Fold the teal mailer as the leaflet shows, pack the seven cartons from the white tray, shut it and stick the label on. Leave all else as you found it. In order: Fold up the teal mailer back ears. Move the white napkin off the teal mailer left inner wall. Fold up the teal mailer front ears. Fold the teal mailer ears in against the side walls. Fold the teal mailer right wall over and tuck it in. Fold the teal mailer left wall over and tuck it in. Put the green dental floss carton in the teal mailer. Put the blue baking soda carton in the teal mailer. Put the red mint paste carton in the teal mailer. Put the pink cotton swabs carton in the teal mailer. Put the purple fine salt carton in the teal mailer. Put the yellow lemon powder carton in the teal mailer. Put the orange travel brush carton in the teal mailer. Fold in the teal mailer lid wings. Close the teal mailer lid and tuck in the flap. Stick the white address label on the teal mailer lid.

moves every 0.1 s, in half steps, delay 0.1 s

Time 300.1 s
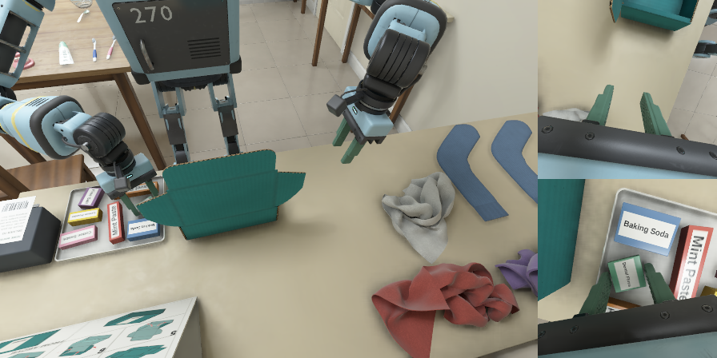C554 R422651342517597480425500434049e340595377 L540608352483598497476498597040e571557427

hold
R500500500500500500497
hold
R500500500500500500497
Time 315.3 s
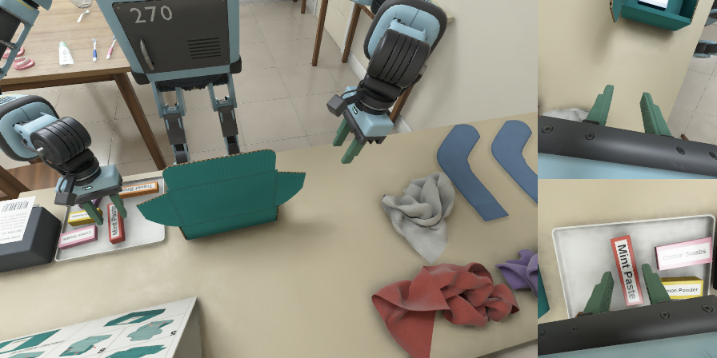C554 R406647331509597476407500463042e333593380 L540608352483598497476498597040e571557427

R500518502
hold
hold
R500500500500502500497
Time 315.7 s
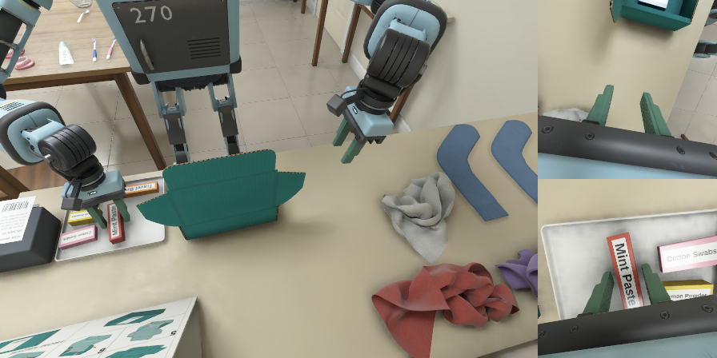C554 R406651331509597476407500463042e333594381 L540608352483598497476498597040e571557427

hold
R500500498500500500497
hold
R500498500500500500497
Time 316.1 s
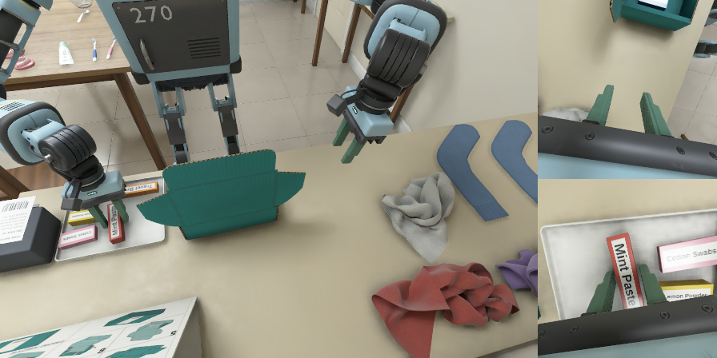C554 R406651331509597476407500464036e333594381 L540608352483598497476498597040e571557427

hold
R500500500500500500497
hold
R500500500500500500497
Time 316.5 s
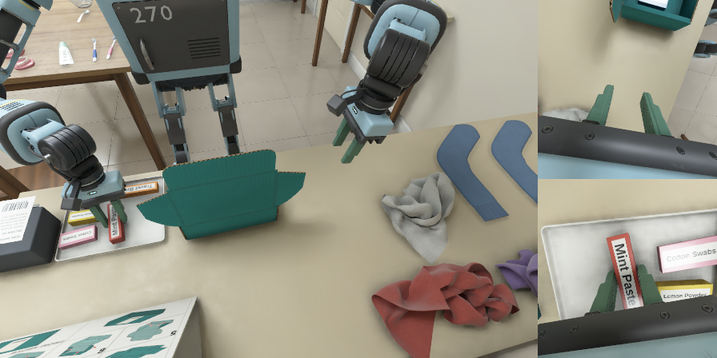C554 R406651331509597476407500464030e333594381 L540608352483598497476498597040e571557427

hold
R500500500500500500497
hold
R500500500500500500497
R500500500500500500497
R500500500500500500497
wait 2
R500460500
R502420500e490470481
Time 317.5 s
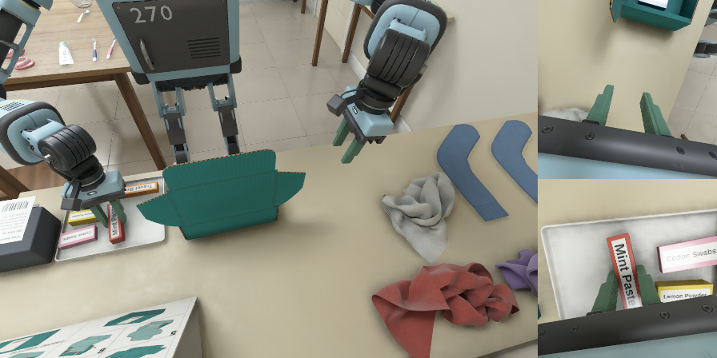C554 R406651331509597476407500464027e333594381 L540608352483598497476498597040e571557427

R510404502498502500500e498466477
R522412510500504500500
R547428518500504500500
R568452525502504500500
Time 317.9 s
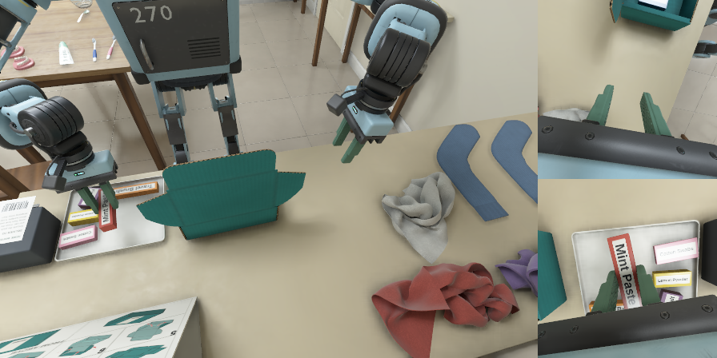C554 R408633332509596475406500465027e333588376 L540607352483598497476499597040e571557427

R582470527500504500500
R588484526500506500497
R591494523500506500500
R593500517500506500500
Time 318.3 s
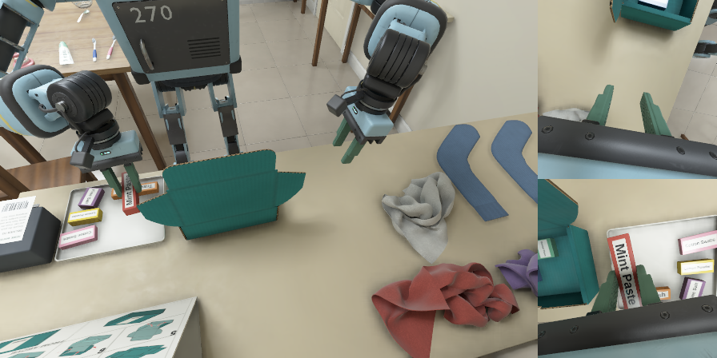C554 R425626337508597475405500468027e348591370 L540608352483598497476498597040e571557427

R594504511500504500500e591506482
R595508507500504500500e590502486
R594510505500506500500e591502492
R588512504500506500500e585500499
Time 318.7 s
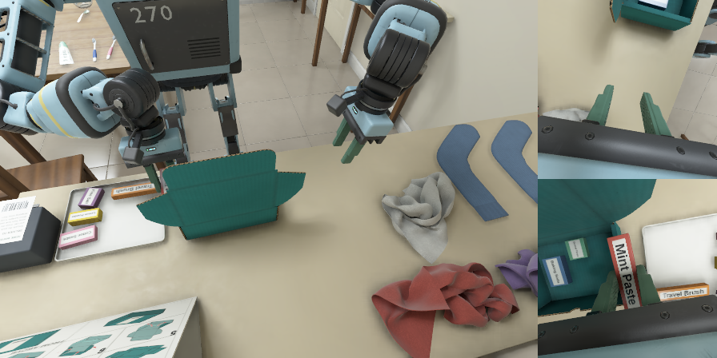C554 R445626340507597475404500472027e368593366 L540608352483598497476498597040e571557427

R555506502
hold
hold
hold
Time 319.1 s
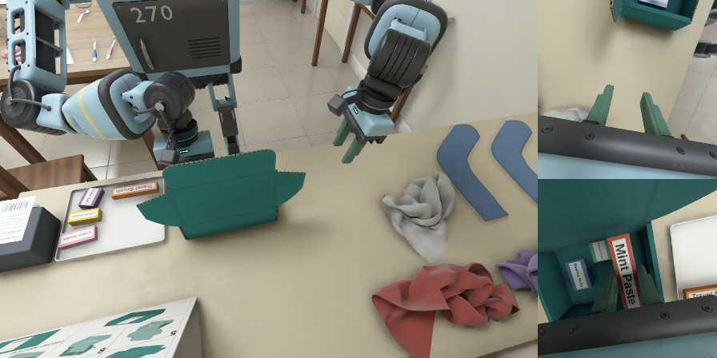C554 R458628340506597475403499475027e381593366 L540608352483598497476498597040e571557427

R500532498
R502566499
R500578498
R500568498
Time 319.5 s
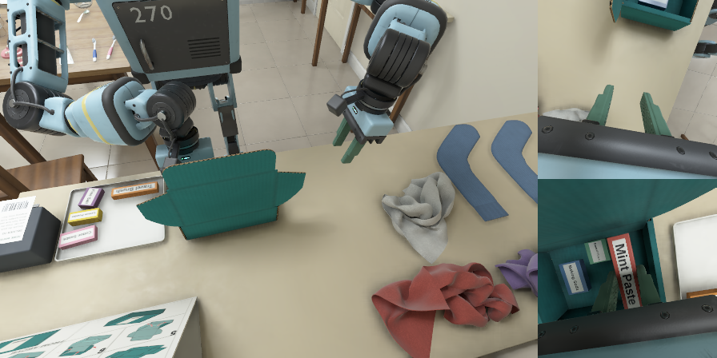C554 R457635340506597475403499475027e380595368 L540608352483598497476498597040e571557427

R500556500
R500544500
R500534500
R500528500500500500509
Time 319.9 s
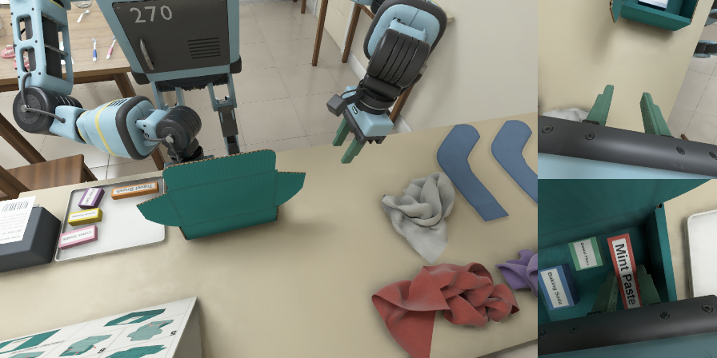C554 R457648339506597475403499475027e380600371 L540608352483598497476498597040e571557427

R500516500
hold
hold
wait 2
R500456500e496482484
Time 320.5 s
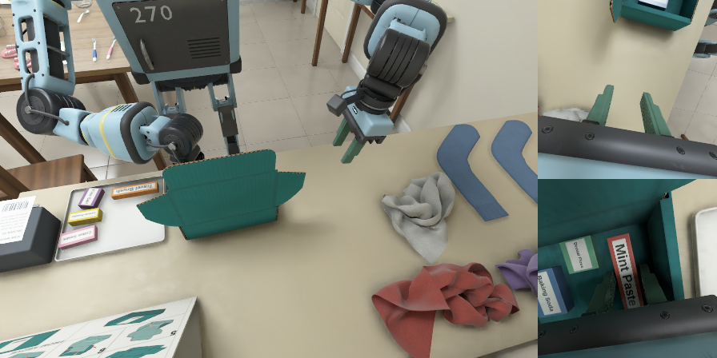C554 R457651339506597475403499474036e380601372 L540608352483598497476498597040e571557427

R500412500e497468472
R499392498
R490402500500496500511
R466426498500478500500
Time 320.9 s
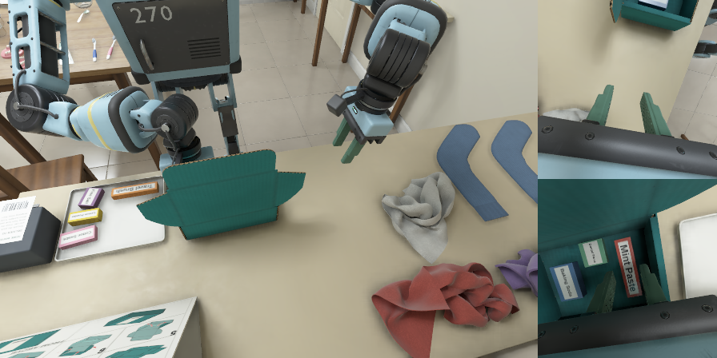C554 R457637340506597475403500474036e379596368 L540608352483598497476498597040e571557427

R436456498500462500500
R420480497500454500500
R417492496500450500500
R418498492500450502500
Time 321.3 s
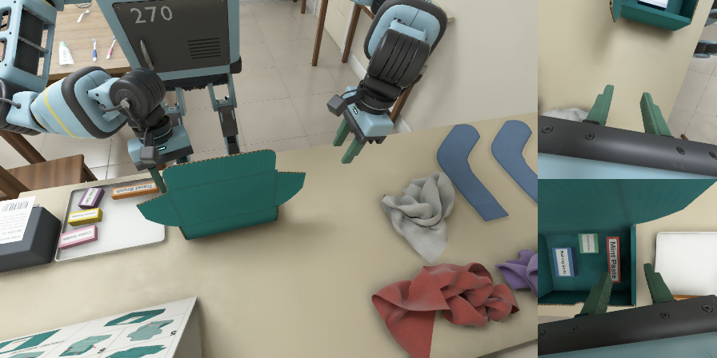C554 R446625339513596477412500452047e366591365 L540608352483598497476498597040e571557427

R419500486501450502500
R419502480502450500500e409466516
R415502477500450500500
R414504472500450502500
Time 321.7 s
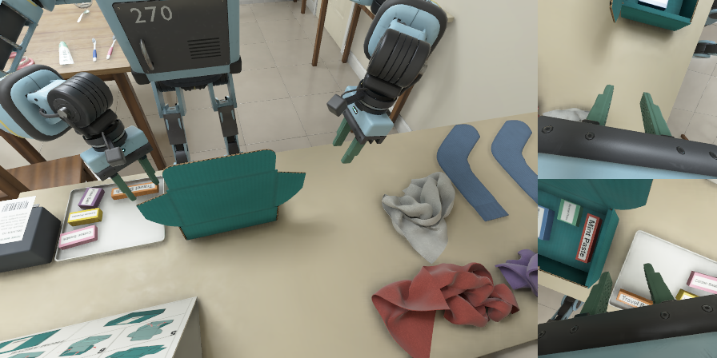C554 R428625337520597483436500423047e345586368 L540608352483598497476498597040e571557427

R415506470500450502500
R418506467500450500500
R416506464500450500500
R414508464500450500500
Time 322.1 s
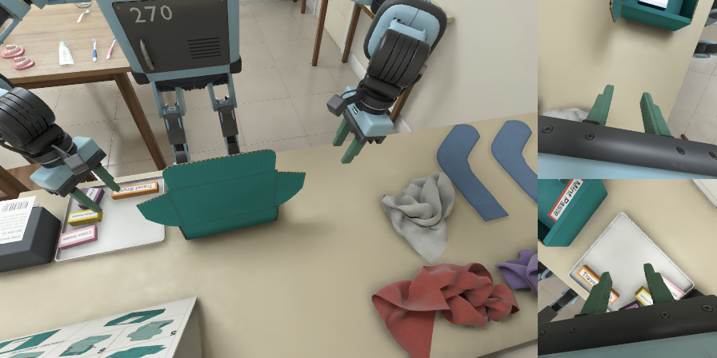C554 R410626330525597492469500405047e330580373 L540608352483598497476498597040e571557427

R414508464500450502500
R416508464500450502500
R424514466500450500500
R444542476500452500500
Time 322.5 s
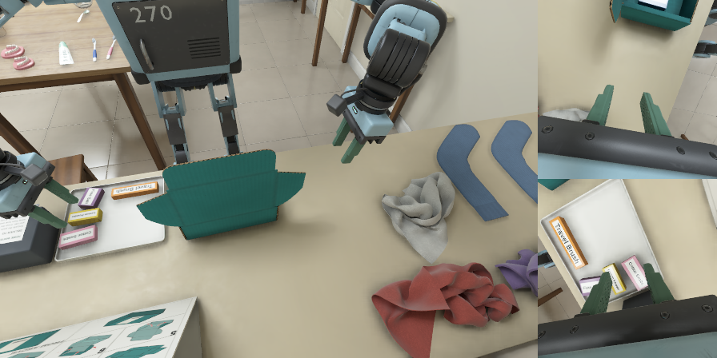C554 R391627323526597501506500400047e323575377 L540608352483598497476498597040e571557427

R466564487500456502500
R486550497500472502500
hold
hold
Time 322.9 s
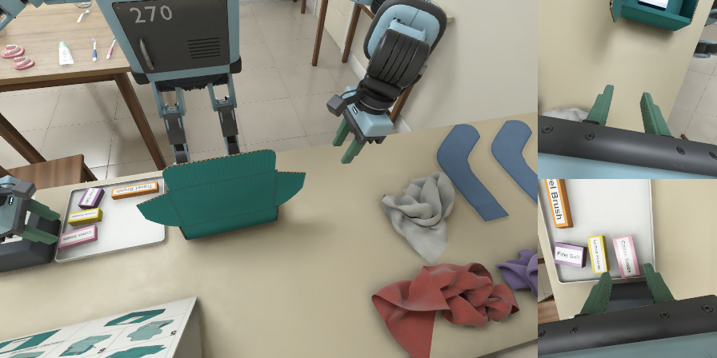C554 R382637319524597509535500406047e325577376 L540608352483598497476498597040e571557427

R500500500
R502504500
R510526502500504500500
R515548506500508500500
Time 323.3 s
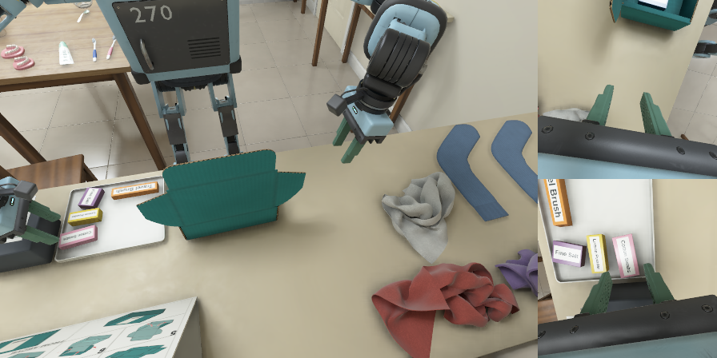C554 R383638319524597509535500406047e325577376 L540608352483598497476498597040e571557427

R511550505
R504540501
R502534500
R500530502498502500497
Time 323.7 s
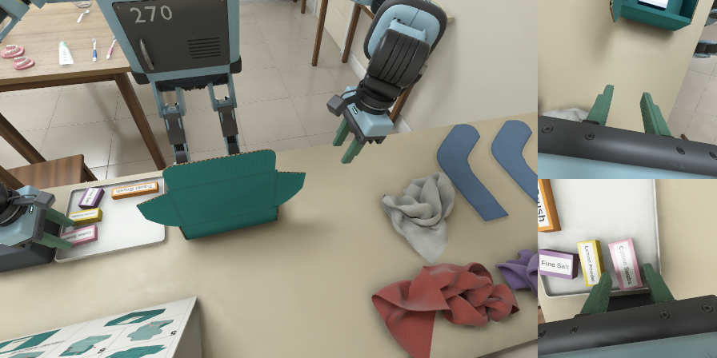C554 R385647320524597508532500405047e327582377 L540608352483598497476498597040e571557427

R498518501
R500504502500500500497e496494499
hold
R500498500500500500497
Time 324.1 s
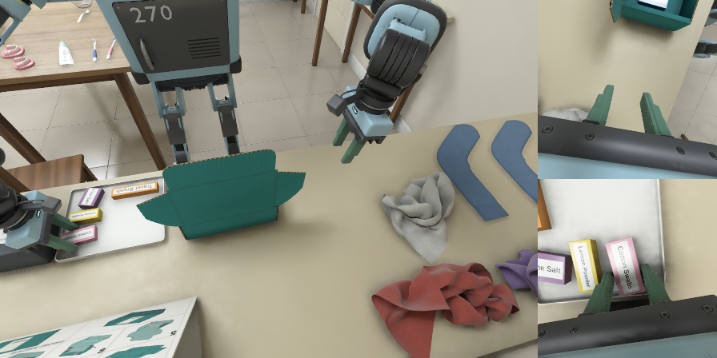C554 R385651321524597508531500405041e327583377 L540608352483598497476498597040e571557427

hold
R498500500500500500497
hold
R500494500500502500497
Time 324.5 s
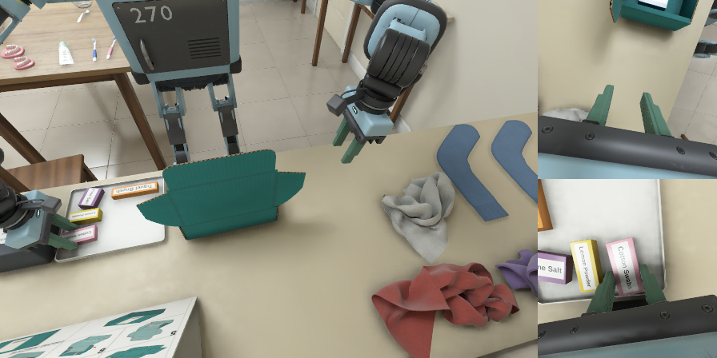C554 R385651321524597508531500405035e327582377 L540608352483598497476498597040e571557427

R500458500500510500500
R502418500500520500497
R515400506500530500497
R533410515500536500497
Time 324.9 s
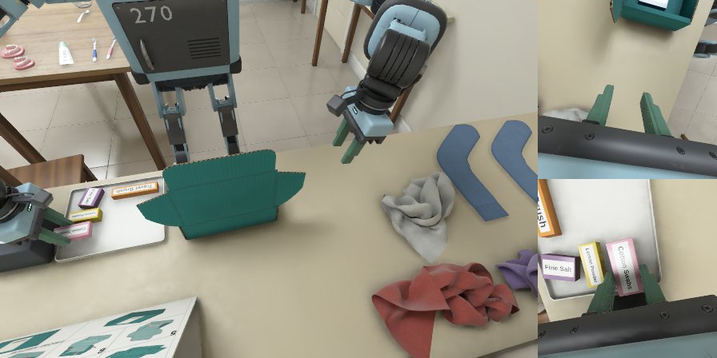C554 R385642320525597506524499403035e324579378 L540608352483598497476498597040e571557427

R560436525500538498497
R580460533500542498500
R594480538502542499500
R596488538502542500497e541516475
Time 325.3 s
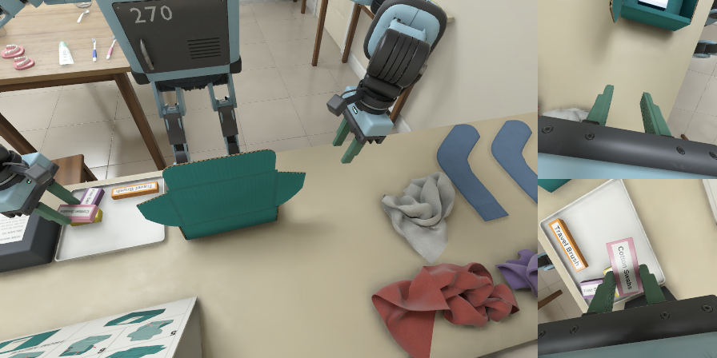C554 R397627325526597498495499400034e324577377 L540608352483598497476498597040e571557427

R596494538500542500500
R596494538500542498500
R596496538502542499500
R596496536500544498500
